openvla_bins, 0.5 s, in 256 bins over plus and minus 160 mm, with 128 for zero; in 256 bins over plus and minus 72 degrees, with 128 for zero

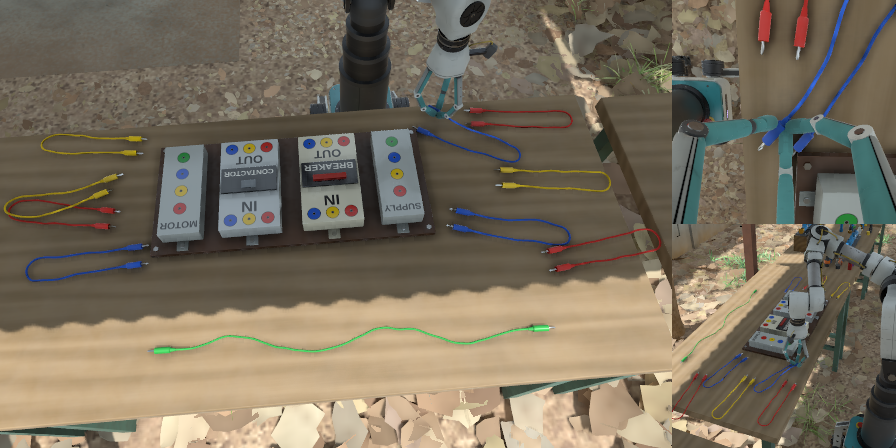R 231 -257 1052, 5 43 90, -41 83 -37, 6, tips 0 -14 199, 5 5 198, -4 5 197. Base. Camera 876, -2 -44 -90

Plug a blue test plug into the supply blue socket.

106 135 73 122 158 82 0 128 130 127 126 127 127 130 127 127 128 128 128
